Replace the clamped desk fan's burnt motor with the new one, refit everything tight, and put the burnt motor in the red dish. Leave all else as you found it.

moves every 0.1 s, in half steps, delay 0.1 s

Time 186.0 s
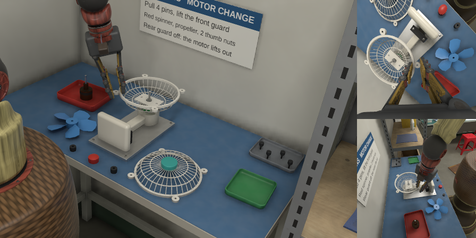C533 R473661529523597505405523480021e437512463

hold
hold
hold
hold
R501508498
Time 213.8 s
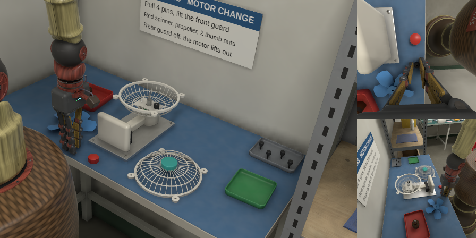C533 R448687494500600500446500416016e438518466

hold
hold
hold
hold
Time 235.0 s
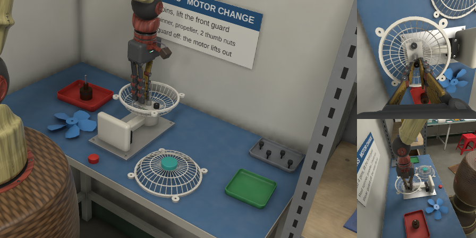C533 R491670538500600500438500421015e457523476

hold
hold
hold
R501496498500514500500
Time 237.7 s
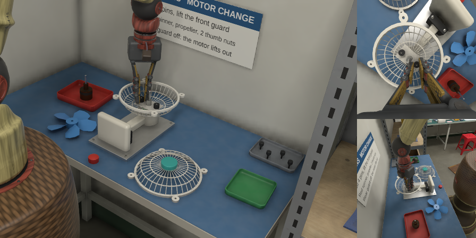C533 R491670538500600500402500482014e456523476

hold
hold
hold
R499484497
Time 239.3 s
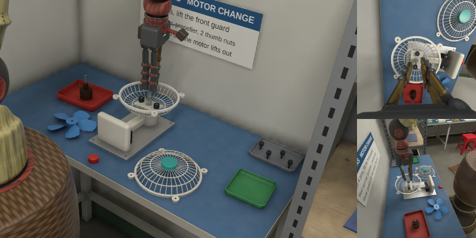C533 R499655532500600500468500405025e456515467

R518518485500424500500
R513536487500442500500
R507552492500470500500
R501552496
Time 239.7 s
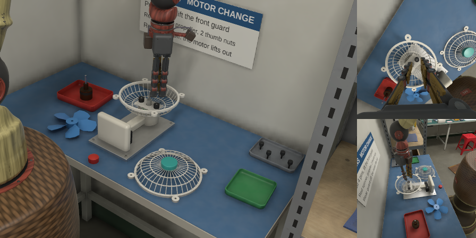C533 R503660530500600500520500402025e459518468

R499540497
R499522497503500499474
R499506496
hold
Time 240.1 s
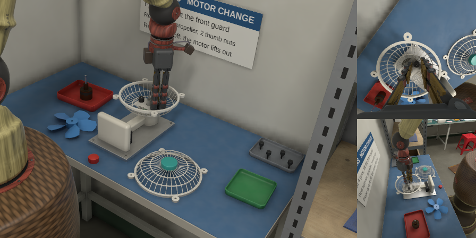C533 R503670530500600500524500403025e462523472

hold
hold
hold
hold
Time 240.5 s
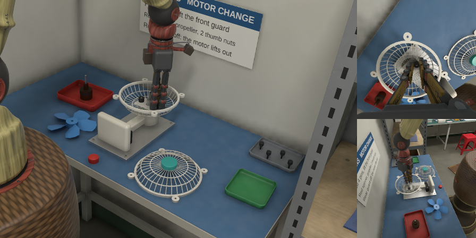C533 R503670530500600501524501403015e462522472

hold
hold
hold
R501496496500516500500
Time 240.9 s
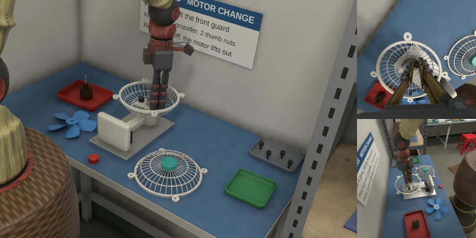C533 R503670530500600501524501403014e462522472

R501496496500542500500
R501496496500560500500
R501496496498566499500
R499496496498554499500
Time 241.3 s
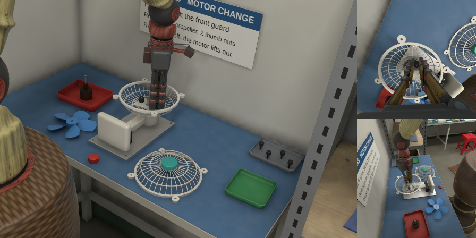C533 R503670530500600501500501400014e462522472

R499496496500528500500
hold
hold
hold
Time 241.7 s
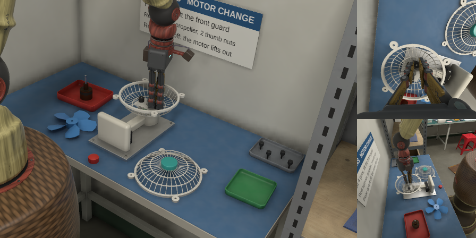C533 R503670530500600500477500403014e462522472

hold
hold
R499496496500528500500
R499496496500552500500
R499498497500540500500
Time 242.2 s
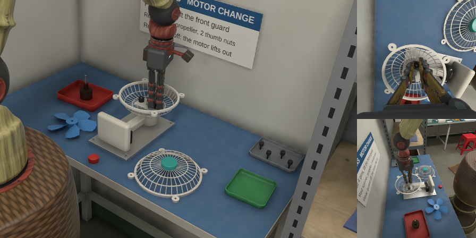C533 R503670530500600501464501407015e462522472

hold
hold
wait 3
R499496497500500500512
hold
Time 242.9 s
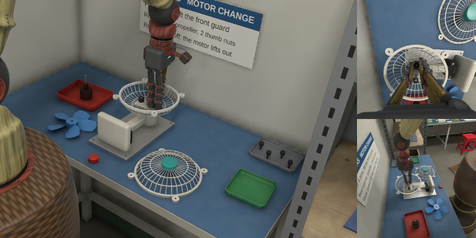C533 R503670530500600500453500412014e462523472

hold
hold
hold
hold
hold
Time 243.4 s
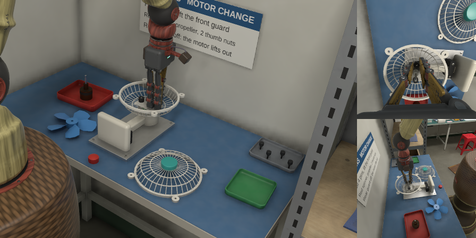C533 R503670530500600500453500412022e462522472

hold
R501486496
R501466496
R495444496
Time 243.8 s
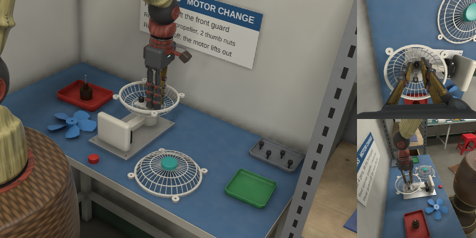C533 R503668530500600500453500412026e462522472

R484428497500502500500
R462436493499504502518
R432462489499506502500
R409488488500508500500
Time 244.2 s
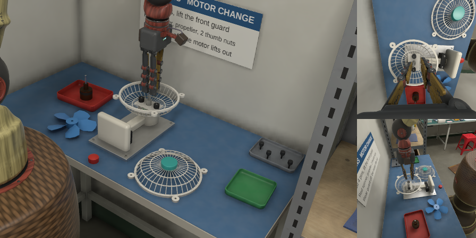C533 R497655529500600500451500413026e456515466

R401500487500508500500
R397504486499510502500
R400506485499510502500
R401512485499508502500
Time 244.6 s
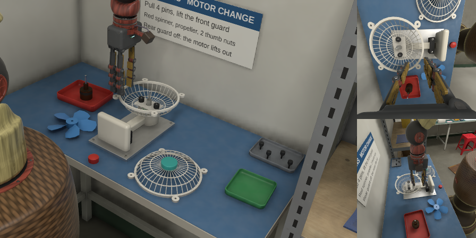C533 R476656527501600500445501416044e446510462

R400518485499508502500
R405530487499508502500
R413546487501508503500
R425564489501506503500
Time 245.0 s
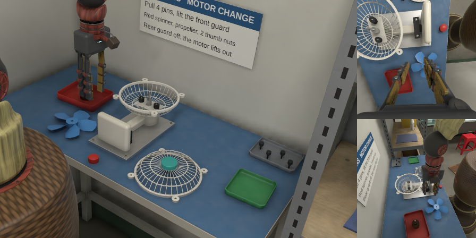C533 R455662524501600500440500420044e437509462

R437574491502506501500
R453570490
R471556492499502502500
R487534495
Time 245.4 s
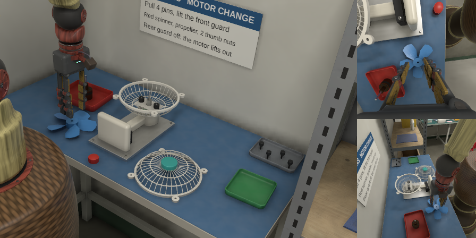C533 R442677523501600500438501422044e432516471

hold
R501498498502500501500
R501496498
hold
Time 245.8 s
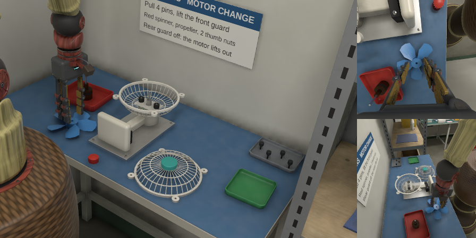C533 R441680523500600500437500422044e432519474

hold
hold
R501498498
hold
hold
R501496498
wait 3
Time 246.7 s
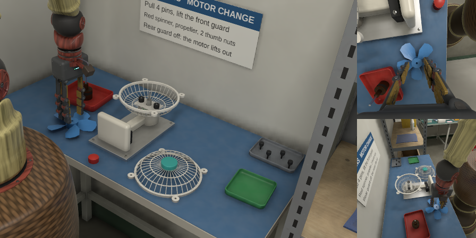C533 R442680523500600500437500422044e432519474

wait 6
R497510497
R497524497
R499520497
R501508498
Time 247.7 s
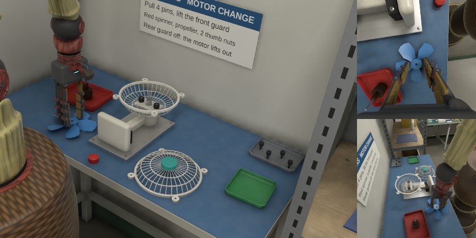C533 R441684523500600500437500422044e433521476

hold
hold
hold
R499498497500500500460
R499498497500500500490
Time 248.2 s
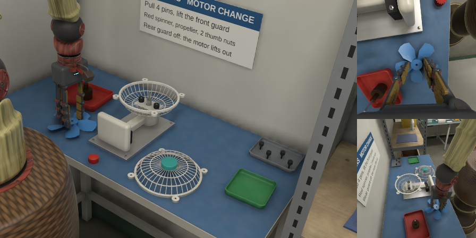C533 R441684523500600500437500422044e433522477

R499498497500500500490
R499498497500500500490
R499498496500500500460
R501498496500500500463
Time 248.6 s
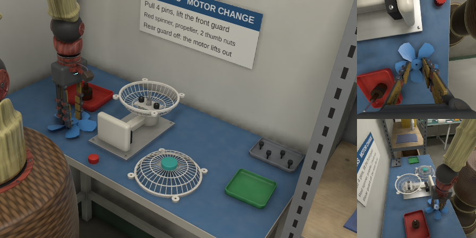C533 R441684523500600500437500422035e433522477

hold
hold
hold
hold
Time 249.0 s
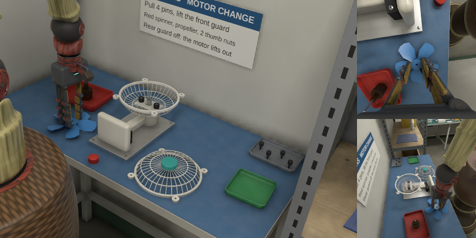C533 R441684523500600500437500422034e433521477

hold
hold
R501486498
R501466498
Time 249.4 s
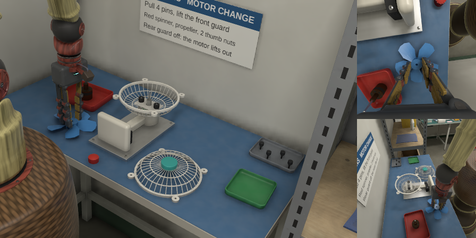C533 R441684523500600500437500422033e433522477

R499438497
R499410497
R502396501
R504398499
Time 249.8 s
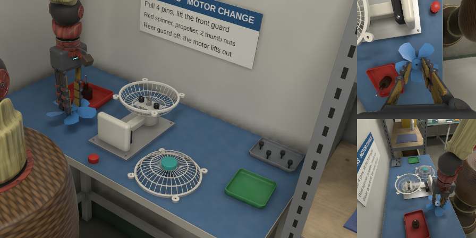C533 R441670523500600501437501422033e431514468

R524416504
R556442510
R583464516
R598478516
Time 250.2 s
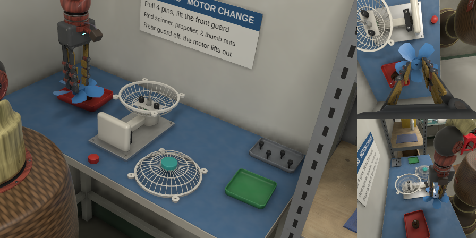C533 R449654524500600500437500422033e432506458

R604482518
R602484518501500498500
R600484515
R602486516
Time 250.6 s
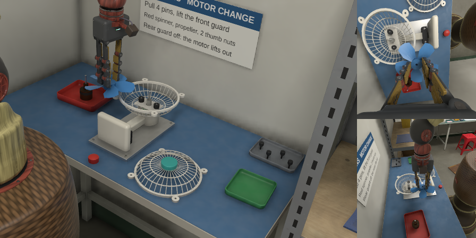C533 R471651529499600500437499422033e441508460

R602488516
R598490516
R578496514
R548508508
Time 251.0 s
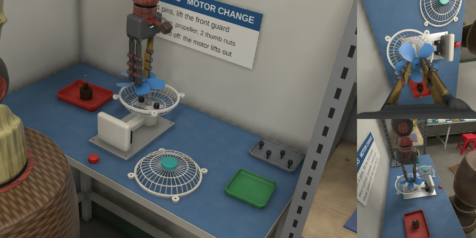C533 R493649533499600500437499422033e451511464

R525512502
hold
R501498498
hold
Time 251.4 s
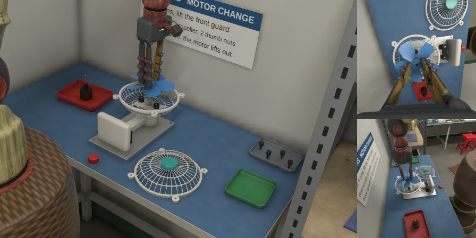C533 R497651534500600500437500422033e454514466

hold
hold
hold
hold
R499506497
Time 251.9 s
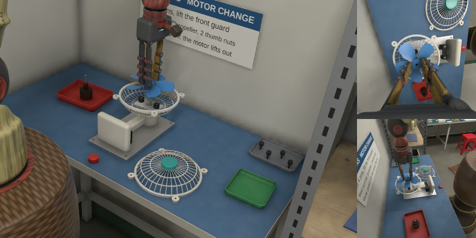C533 R497652534500600500437500422033e454514466

R499514497
R499518497
R499512497
R499506497
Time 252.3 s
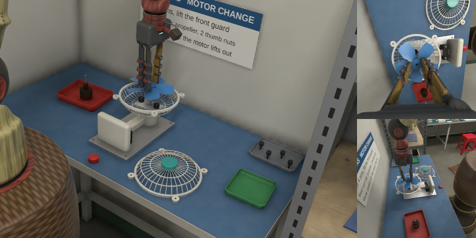C533 R497655534500600500437500422033e455515468

hold
hold
hold
R499510497
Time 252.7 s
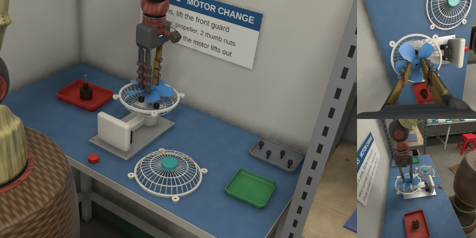C533 R497656534500600500437500422033e455516468

R499524497
R499530497
R499524497502500501510
R499512497
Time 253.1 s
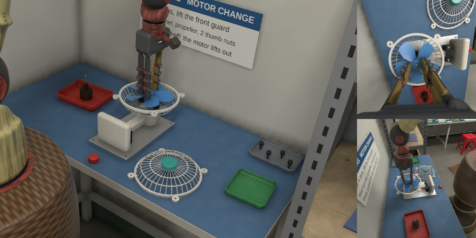C533 R497661534500600500437500422033e457518470

hold
hold
hold
hold
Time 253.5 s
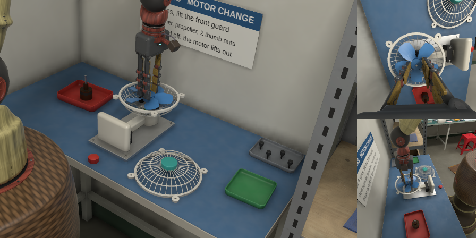C533 R497662534500600501437501422038e457519471

hold
R501498496
R501494496
R498478493
R494458487500500500493
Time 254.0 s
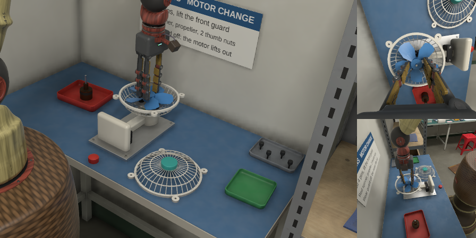C533 R497662534500600501437500422043e457519471

R477458463500502500500
R459470435500504500500
R446488416500506500500
R444498411497506501500
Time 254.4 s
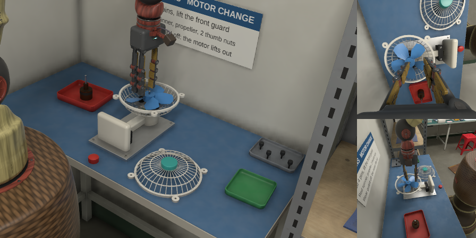C533 R492655527500600501436501423043e452512463

R444506411497506501500
R444508411499506502500
R442508410499506502500
R442508409497506501500
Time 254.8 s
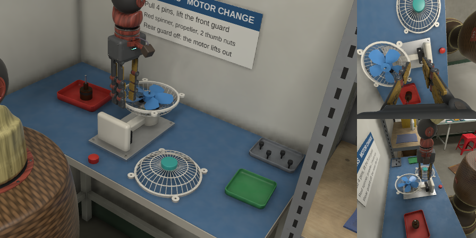C533 R480656508500600501433501426036e445506451

R444508411497506501500
R446512416499506502500
R459530435500506500500
R473554455
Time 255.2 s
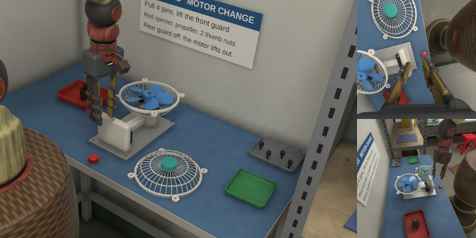C533 R468659489500600501429501429036e438502440

R486572478
R496578492
R499566497
R499546496
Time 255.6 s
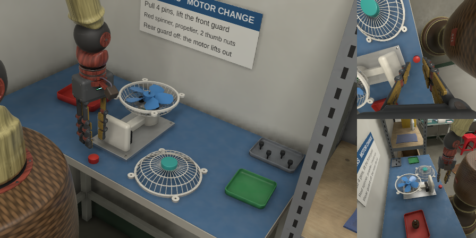C533 R464674484500600500428500430036e443509449

R499522496
hold
R501496498
hold
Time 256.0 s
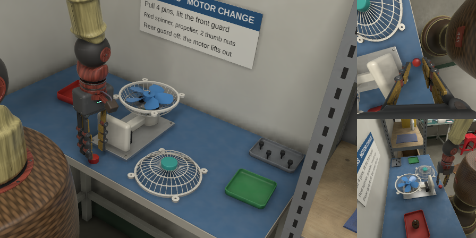C533 R464681483500600500428500430036e446513454

R501498498
hold
hold
hold
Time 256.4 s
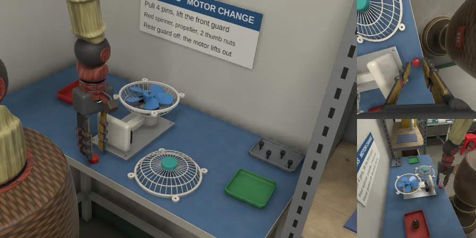C533 R464681483500600500428500430036e446513454

R498512499
R497528501
R498532499
R501524498
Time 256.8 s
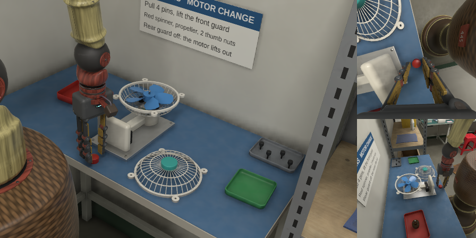C533 R464685484500600500428500430036e447516457

R501512496
R499502496
hold
R499496497500500500464
